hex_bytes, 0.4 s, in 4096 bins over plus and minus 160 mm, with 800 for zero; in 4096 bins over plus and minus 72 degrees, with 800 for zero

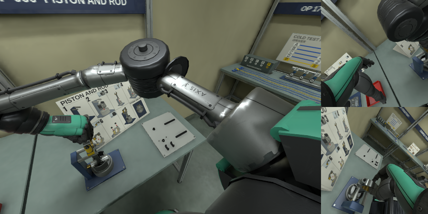R -255 355 242, 2 100 1, 85 -2 52, 7, tips 15 31 124, 16 61 126, 7 44 63, -10 43 56, -22 42 51. L -436 270 91, 0 100 0, 54 0 -84, 96, tips 15 12 123, 21 -106 124, 4 -106 125, -13 -107 122, -28 -104 102. Base. Camera 582, 1 65 76, 100 -2 0

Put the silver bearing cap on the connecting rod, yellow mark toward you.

8027FF806800800800F077E96E48647D7917873800800800800800800800800800800800800800800800000800800800800800800800800800800800800800800800800800800
